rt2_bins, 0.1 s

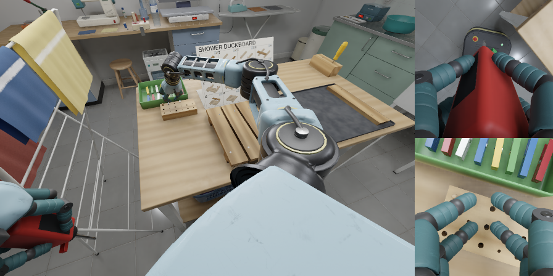R 634 -440 93, 45 -13 -88, -28 -96 0, 14, tips 19 -15 131, 19 15 131, -19 15 131, -19 -15 131. L 331 79 260, 0 1 -100, 20 -98 -1, 15, tips 22 15 128, 19 -16 130, -19 -15 129, -19 18 130. Base. Head -52 52. Camera 101 -61 553, 39 -49 -78, -78 -62 0

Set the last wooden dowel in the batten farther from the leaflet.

0 137 133 128 127 128 131 223 128 128 128 128 128 128 128 128 128 128 128 128 128 128 128 128 128 128 254 128 128 128 128 128 128 128 128 128 128 128 128 128 128 128 128 128
